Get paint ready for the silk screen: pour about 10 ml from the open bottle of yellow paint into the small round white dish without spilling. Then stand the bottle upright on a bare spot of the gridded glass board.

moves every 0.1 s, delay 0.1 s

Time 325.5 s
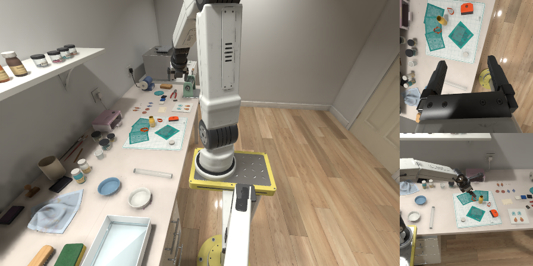C538 R473577457481585550597509522068

hold
R496506502499500499500
R489516505498501497500
R480528509497501494500
R474538512497501493500
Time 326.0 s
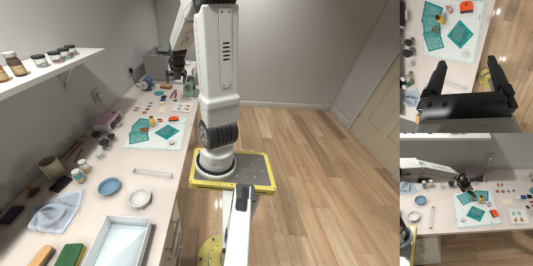C538 R470581458484586548598506521068

R469544513499501492500
R468545513500501493500
R467544513501501494500
R467543513503501495500
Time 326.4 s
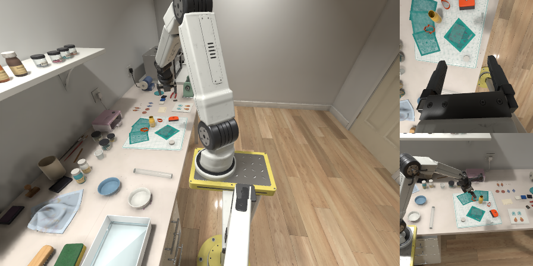C538 R455602464496588547598494519068

R467543514504501496500
R467543514505501498500
R467543515506501499500
R467543515507500501500
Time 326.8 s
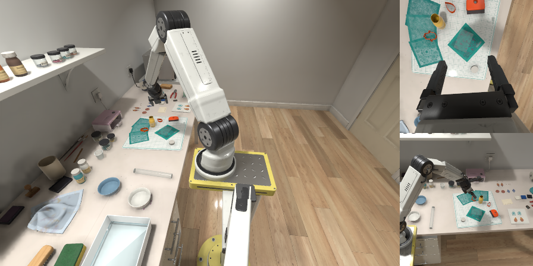C538 R441621470500585553598489518068

R468543517507500502500
R469543518507501504500
R470543520508501506500
R472543522509501507500
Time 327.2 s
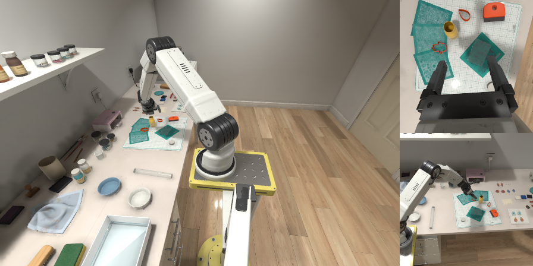C538 R428639478497579562598492516068

R476539522508501507500
R482532520506501507500
R489520514504501505500
R496508507
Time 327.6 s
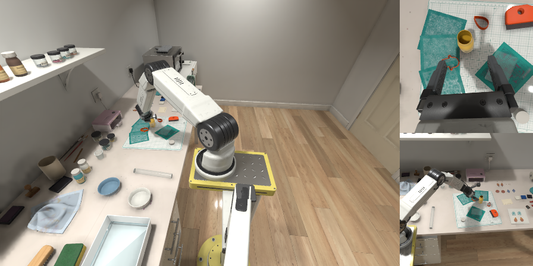C538 R420653486491572568599499514068

R499500502501500501500
hold
R501500500
hold
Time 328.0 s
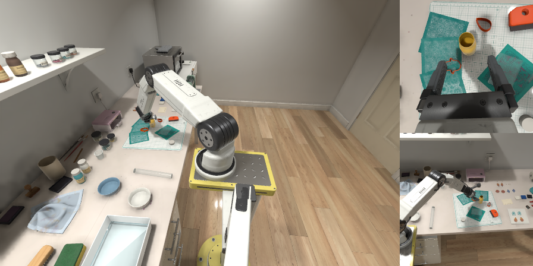C538 R419653486490572569599500514068

hold
R500506505
R500515513
R500523520
R498527524
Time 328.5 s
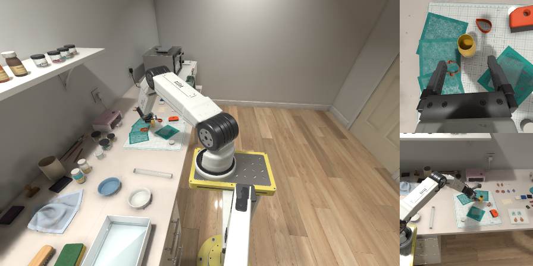C538 R420656489490572569599500514068

R497525523
R498519518
R498513512
R499508508
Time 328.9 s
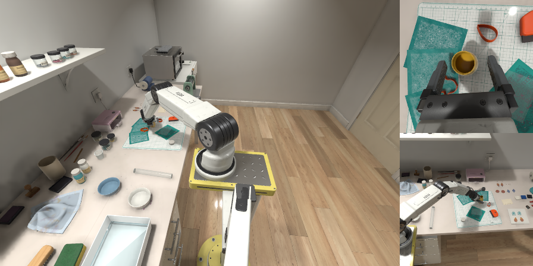C538 R419667498490572569599500514068

R499504505
hold
hold
R500500500500500500466
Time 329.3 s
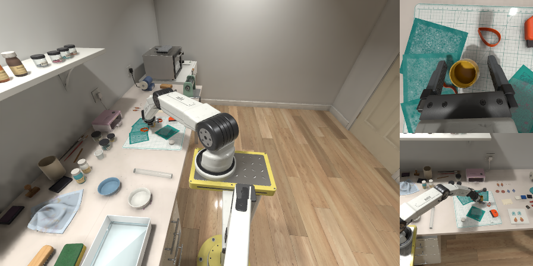C538 R418669500490572569599500514068

hold
hold
hold
hold
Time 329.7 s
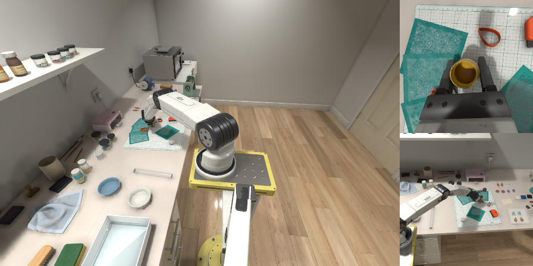C538 R418669500490572569599500514038

hold
R500492499499500500496
R501484497499501500500
R501474493498501500500
R503469485497501499500
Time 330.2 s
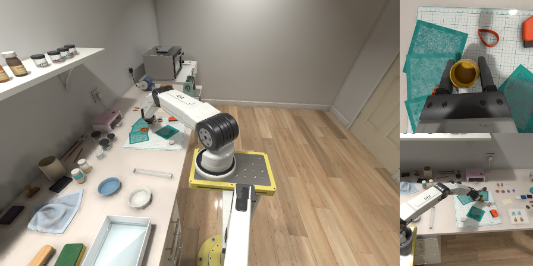C538 R419664499491573568599500513038

R505468473495500497500
R507473461493500496500
R508480453492500496500
R509486448492499496500
